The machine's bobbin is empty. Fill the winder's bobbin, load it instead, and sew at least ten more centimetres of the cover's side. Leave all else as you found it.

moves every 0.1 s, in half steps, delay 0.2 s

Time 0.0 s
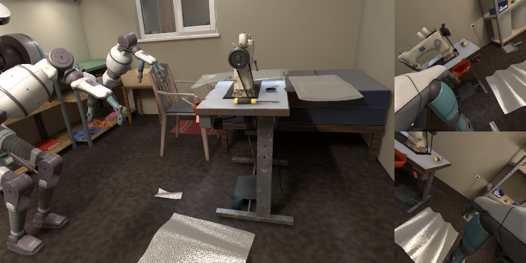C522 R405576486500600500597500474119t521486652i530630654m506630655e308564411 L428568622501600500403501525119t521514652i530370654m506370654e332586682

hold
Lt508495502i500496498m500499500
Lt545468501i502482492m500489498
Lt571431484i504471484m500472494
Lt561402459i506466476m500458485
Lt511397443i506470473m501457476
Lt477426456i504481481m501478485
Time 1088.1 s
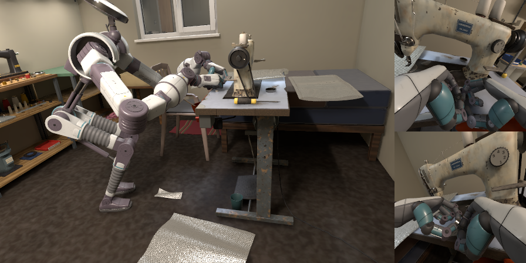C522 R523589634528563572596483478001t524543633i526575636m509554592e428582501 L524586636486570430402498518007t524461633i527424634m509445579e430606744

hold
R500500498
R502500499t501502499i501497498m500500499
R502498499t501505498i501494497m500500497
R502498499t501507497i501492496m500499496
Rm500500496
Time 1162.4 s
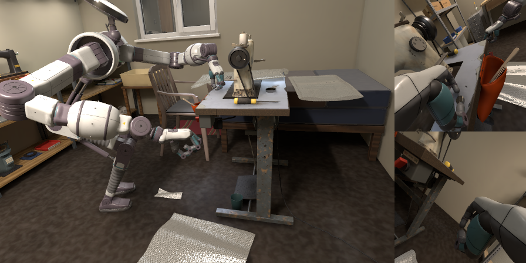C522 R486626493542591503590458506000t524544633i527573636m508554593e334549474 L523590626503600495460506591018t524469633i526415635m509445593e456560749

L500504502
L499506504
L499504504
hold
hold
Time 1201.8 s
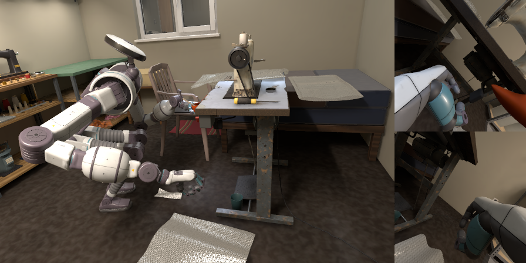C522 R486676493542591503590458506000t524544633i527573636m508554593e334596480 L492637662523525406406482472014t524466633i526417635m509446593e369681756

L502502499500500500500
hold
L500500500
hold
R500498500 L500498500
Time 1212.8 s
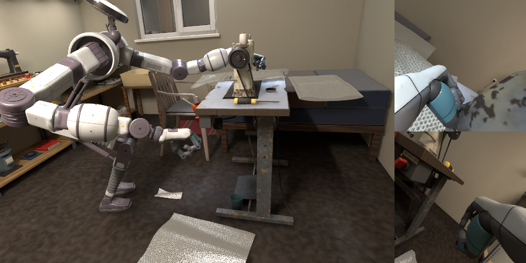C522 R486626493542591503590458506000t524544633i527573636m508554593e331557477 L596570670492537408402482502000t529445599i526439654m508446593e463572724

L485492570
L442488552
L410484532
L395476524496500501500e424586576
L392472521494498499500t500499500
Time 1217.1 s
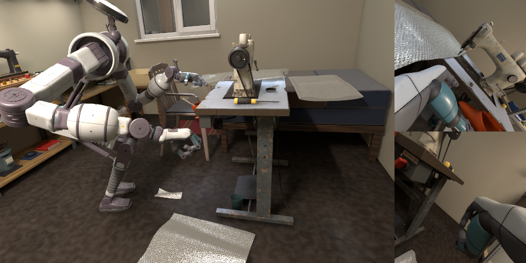C522 R486626493542591503590458506000t524544633i527573636m508554593e331557477 L492587661523525406406482472082t521513652i522376655m508446593e367635746

R500528500e499528504 L500528500e502532492
R500540500e499540504 L502540500e504546493
R502546500e501544504 L502546500500500500500e503550495
R500556500500500502500e503550505 L500556500e499554496
R500558500e503550505 L500560500500500502500e499556496
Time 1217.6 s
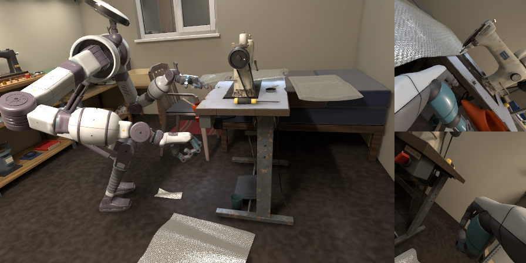C522 R486633493542591503591458506000t524544633i527573636m508554593e331564477 L492594662523525406406482472083t521514652i522374654m508446593e367643745

R500554500e501548504 L500556498e501556496
R500548500e501544504 L500548498e505554497
R500546500e501542504 L500544500e504552499
R500542500e501540504 L500542500e506550499
R500542500e501540504 L500542500e506550499
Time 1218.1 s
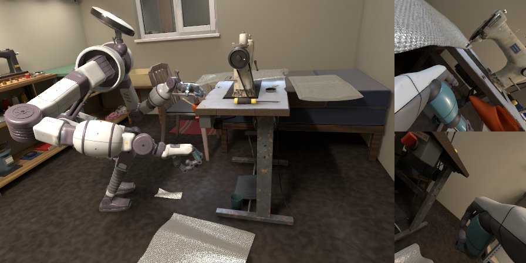C522 R486646493541591502591459506000t524544633i527573636m508554593e332576479 L492608662523525406406481472083t521514652i522374654m508446593e367656744

R500544500e501540504 L500544500e506550499
R500542500e501538502 L502540500e506550499
R502540500e501536502 L502540500e506548499
R502540500e501536504 L500540500e504546499
R500542500e501536504 L500542500e502546499
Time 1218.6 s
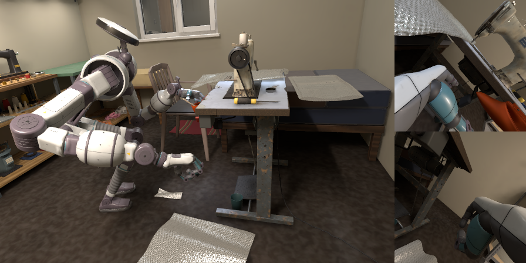C522 R486657493541591503591459506000t524544633i527573636m508554593e332586480 L492619662523525406406481472083t521514652i522374654m508446593e368669744

R500540500500500498500e501534504 L500538500e502544499
R500538500e501534504 L500538500500500498500e502542500
R500540500e501534504 L498540500e500542500
R500540500e501536504 L498542500e498542500
R500540500e501534502 L500538500e499538498
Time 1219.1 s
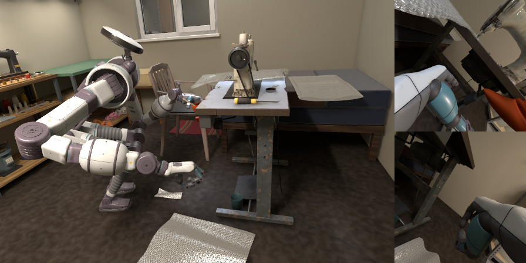C522 R486668493542591503591458506000t524544633i527573636m508554593e332595481 L492629662523525406406482472083t521514652i522373654m508446593e368680744

R500534500e501528502 L500532500e499534498
R500526500e501520502 L498524500e499524498
R498514500 L498516500e496514499
Le498504500
hold
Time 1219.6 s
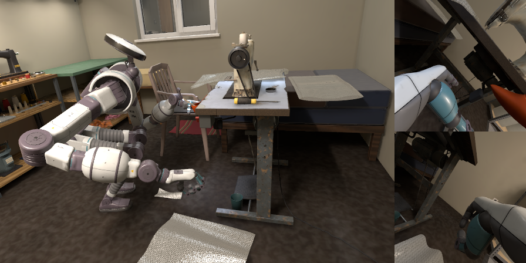C522 R487676493542591503591458506000t524544633i527573636m508554593e333601481 L492637662523525406406482472084t521514652i522373654m508446593e368688743

hold
hold
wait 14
R512510519502498500500t500501500i500498500 L507512506504502499500t500493502i500502501
R525520543504496501500t499505500i500495500 L513526513509502498500t500489502i499505501
R539530567506494501500i500495500 L524544522515502495500t500491501
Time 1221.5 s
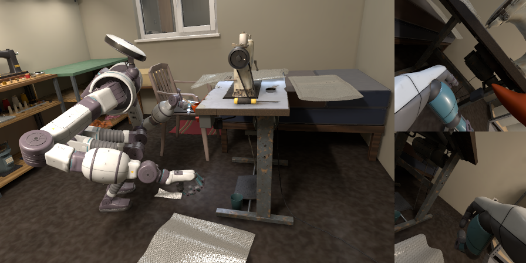C522 R486676493542591503591458506000t524544633i527573636m508554593e333602481 L492638662523525406406482472083t521513652i522373654m508446593e368687744

R544536582507492504500t500504500i501495500 L529554525518502494500t500495500i500505500
R548540592507490504500t500504500 L530558528520504494500t500496500i500505500
R550540592507490504500t501502499i501496498m500500499 L530558528520504494500t500495500i500504500
R550540592509490504500t501504498i501494497m500499496 L530558530522502495500t500495500i500505500
R550540592509490504500t501501499i500497498 L530558528520502494500t500496500i500504500
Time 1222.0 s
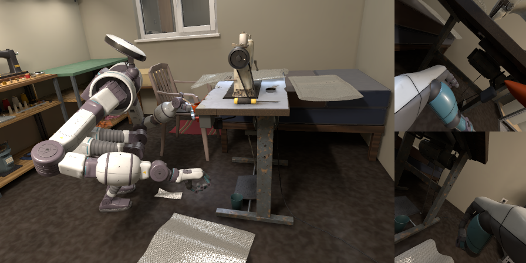C522 R497685512539591510591460510000t524550633i528567636m508554593e345618481 L498650667522537410404490473067t521501653i521382655m508446593e368683752

R550542590509490504500i500498499m500500496 L530558528519502496500t500496500i500504500
R550542590509488504500m500500496 L530558528519502496500t500496500i500504500
R551540588509488506500t500502499 L530556528520502494500t500496500i500504500
R549540586509488506500i500499499m500501498 L528556527520504494500t500496500i500504500
R549540586511488507500t500501499 L528556527520504494500t500496500i500504500
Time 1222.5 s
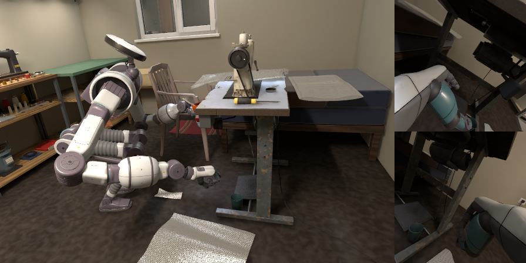C522 R509695536534592520592463515000t524549633i528566635m508554586e365630482 L506665675522551417403499474056t522494653i521389655m508446593e371680757

R550540584510488509500e584540518 L528554527520502494500t500496500i500504500
R550540584510488509500 L527556525517502496500t500496499i500504499
R550540584510486509500 L527554525517502496500t500496496i500505496
R549540580508486510500 L529554525517502496500t500496494i500505493
R551538578507486512500 L527552525518500494500t500496493i501505492
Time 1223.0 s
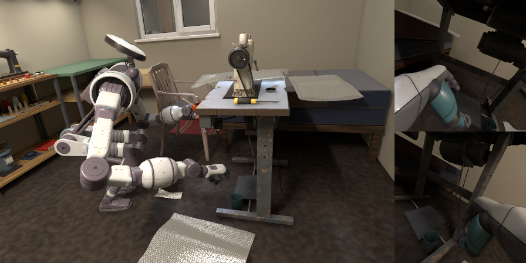C522 R523706560524592531592468523000t524549633i528566635m508555585e387640487 L514681682522565427403508478045t522487652i521397653m508446593e374677761

R551542580509484514500e591536540 L527554525518500494500i501504492
R554544583510482517500e593542551 L526556527517502496500t501498495i502504492
R558548586510482519500 L528558527519502496500t502495491i502504492
R560548586507480522500 L530558530521498499500t502495490i502504493
R555550589502480527500 L528558527523498499500t501495492i501504496
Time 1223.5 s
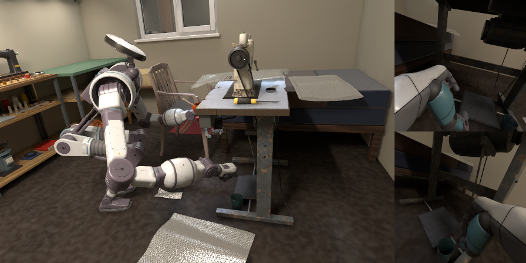C522 R534716579508591540592477533000t524549633i528566635m508555585e410650498 L521694688523573436403514481036t523482643i523405640m508446593e378676762

R552548591495482530500 L530556528523498499500t500496496i500504498
R543550597487488528500 L530554530525500498500t500496499i500505500
R536546599479498520500 L530556530525500500500t500497499i500505500
R527544603475506510500 L530556530525500500500i500505500
R522540606475510502500 L532556528525498500500t500498500i500505500
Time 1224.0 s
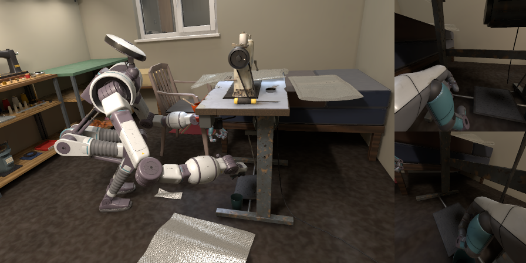C522 R547730604480591535589502546000t524549633i528566635m508555585e436659521 L529711697525585454403519484024t524474634i525413635m508446593e383678760

R517538609474512496500e541524578 L530558528525498500500t500496500i500505500
R515534610476514490500 L530556528525498500500t500496500i500505500
R515530610479516487500 L530556530524500502500t500496500i500505500
R510530611481514485500 L530556530524500502500t500496500i500505500
R510530611484512482500 L532556528524498502500t500496500i501505500
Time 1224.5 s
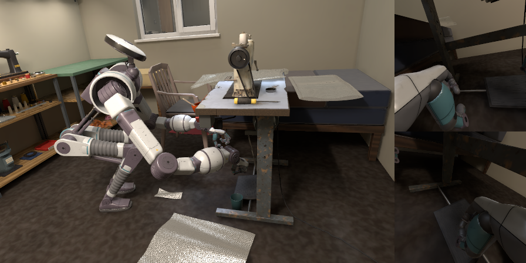C522 R551739628483597519593509536000t524549633i528566635m508555585e446666543 L537724704525592471403522487016t524469633i526420635m508446593e390679755

R508528613485512478500 L530556528524498504500t500496500i501505500e534506477
R504524614488510474500 L532556530523498506500t500496500i501505500e540502479
R499518615489508471500e485534597 L534554531523498506500t500496500i500505500e542500477
R494512603493504470500e480530582 L531550526521498507500t500496500i500505500
R489504582496500472500 L525540524517496506500t500496500i500505500
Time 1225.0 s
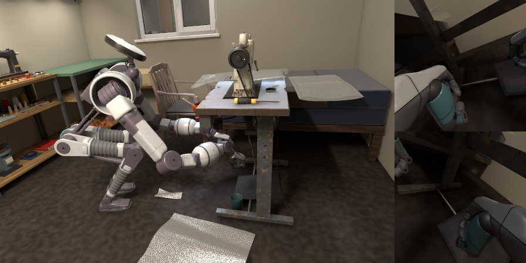C522 R555746656500600507597498526000t524549633i528566635m508555585e447675568 L545739713522597491403521490006t524463633i527428636m508446593e399680750

R488500551499496479500 L517526516513498505500t500495500i501505500
R492500525 L507514506t500495500
L503502503t500495500
Lt500495500
Lt500495500
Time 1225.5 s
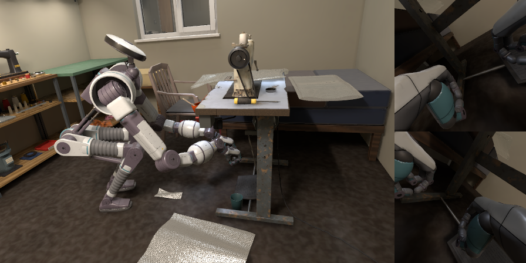C522 R554746671516599504595483527000t524549633i528566635m508555585e443679577 L550746717518598502402518491000t524456634i528435636m508446593e405680746

Lt500495500
Lt500499499i500502499 B505503492
Lt500498498m500500497 B515507477
Lm500500496 B528513459
Lm500500496 B539517444
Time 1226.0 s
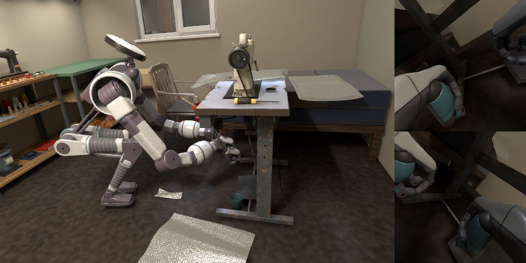C522 R555746668517598504595483526000t524549633i528566635m508555585e443679575 L551746715518598502402518493000t524452634i528435636m508446592e409680746

Lt501498499m500500496 B547520433
B550521428
B549521429
B544519436
B536516447
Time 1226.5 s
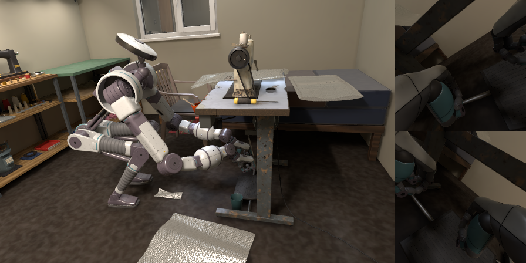C522 R577747630517599501598483505000t524549633i528566635m508555585e448679562 L584747677518598498403518513000t524452633i528435636m508446586e453680736

Lm500500499 B526511462
B513506480
hold
Lt500499499
hold
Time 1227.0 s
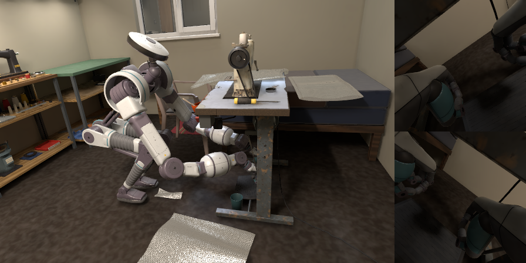C522 R587747603517599499598483491000t524549633i528566635m508555585e450679555 L600747648517598496405517527000t524452633i528435636m508446585e475680727

hold
hold
hold
R512518493 L512518493
R525540483 L524538485
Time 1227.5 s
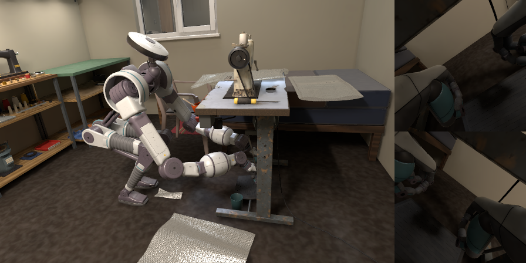C522 R587746603517599498598483491000t524549633i528566635m508555585e450679555 L600746649517598495405518527000t524452633i528435636m508446585e475680728

R539566472500502500500 L537562476
R547578468 L543572473
R539572476500502498500 L539568476
R524556485500502498500 L527558484500500500500
R512542495e521492524 L516542492
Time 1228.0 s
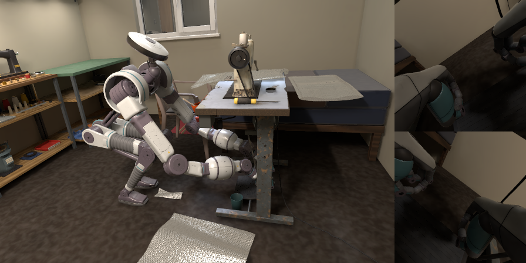C522 R597763597517599498598483490000t524549633i528566635m508555585e458677563 L609762643517599495405517527000t524452633i528435636m508446585e482680714

R509534498 L509536496t501497499i501503498m500500501
R505546495t502506498i502494497m500500501 L504546501t502491496i502509494m501500500
R506556493t503511495i503489493m500500499 L504554501t503486493i503513491m500500498
R504560493t503513494i503487492m500500497 L504558501t503487494m500500496
R504564493i499489493m500500496 L504560501t503488494i503511493
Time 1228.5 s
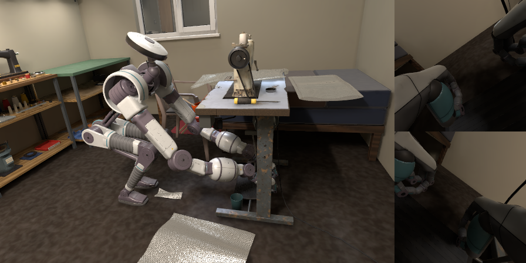C522 R599766597517599499598483490000t523550631i532564634m508555585e463674568 L612766642516599495405517527000t523450631i528436634m509446585e486679708

R504564493t502509496i498495496m500500496 L503562503t503490495i502509494m500500496
R500566490t503504498i502498498m500500496 L501562502t502494497i502505497m500500496
Rt502500501i500502501m500500497 Lt501499500i501500500
R493564488t502497502i499503502m500501497 Lt501503502i500496502m500499497
Rm500500501 L496560507499500496500m500499500
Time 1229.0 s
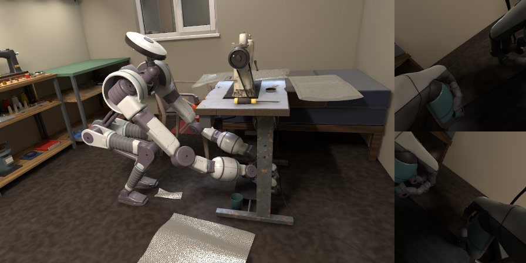C522 R601768598515599499598485491000t521551630i530565633m509555579e468672571 L614767641515599496405515527000t522451630i530437634m509446579e489678705

Rm500500504 Lm500500503
Rt504503500i501495497m500499506 Lt503496499i501505497m500500506
Rt505509497i502489493m500500503 Lt504489496i502512493m500500504
Rt505511496i502488492m500500499 Lt505486495i502513492m500499500
Rt505507499i499494497m500500496 Lt504490497i498507496m500500496
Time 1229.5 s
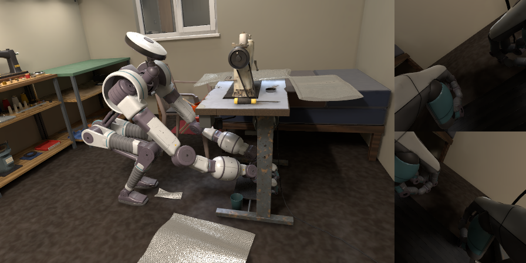C522 R601769598514599499599486491000t521551629i533562632m508555583e468672571 L613768641514599496405515528000t522451629i533439632m509445583e490677705

Rt504503501i498499501 Lt503494500i497501500m500500497
Rt505499502i500503502m500500497 Lt503498501i499498501m500500497
Rt504497502i499504502m500501498 Lt503502502i499496502m500499497
Rm500501502 Li500497502m500500501
Rm500500504 Li500498501m500501504
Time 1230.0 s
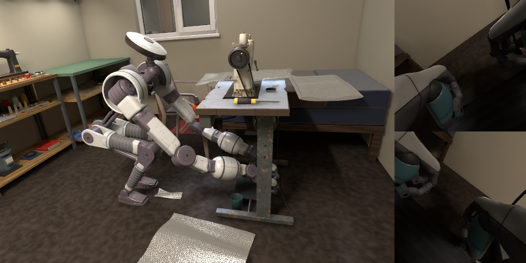C522 R601768598514599499599486490000t520551629i529566634m509555578e468672572 L614768641514599496405515528000t521451630i529436634m509444578e489677704

Rt504501502i501497499m500499505 Lt503497500i501503498m500501506
Rt505507499i502491495 L494560509t504491498i502509495
Rt505511496i502488492m501500500 Lt504487495i502513492m500499500
Rt505509498i500491495m500500496 Lt504490497i500508495m500500496
Rt505505500i501496499 Lt503494499i499503499m500500496
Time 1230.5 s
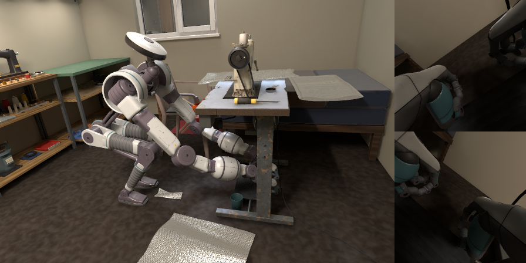C522 R601769598514599499599486491000t520551629i529563632m509555583e468672572 L613768641514599496405515528000t521451630i531438633m509445583e490677705

R492554484t504500501i500501501m500500497 L494552509t503499501i499498501m500500497
R489544485t504497503i498505503m500501497 L491542510t502502502i496494503m500499497
R485526486m500501500 L489526512m500500501
R482508490m500500503 L485510511m500501504
R479498493m500499505 L483500510t502501502i500501500m500501505e474510531
